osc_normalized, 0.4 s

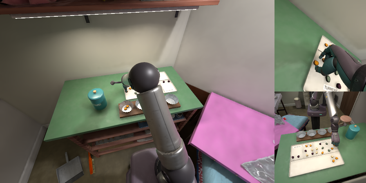R 640 219 39, 0 -1 -100, 99 11 0, 17, tips 15 24 124, 15 69 125, 6 43 74, -10 40 66, -21 39 59. Base. Camera 22 151 691, 67 -3 -74, -5 -100 0

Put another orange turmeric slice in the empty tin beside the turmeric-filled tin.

[0.001, -0.001, -0.088, 0.000, 0.000, 0.000, 0.77, -0.001, 0.025, -0.002, 0.001, -0.026, 0.000, 0.000, 0.000, 0.000, 0.000, 0.000, 0.000, 0.000, 0.000, 0.000, 0.000, 0.000, 0.000]
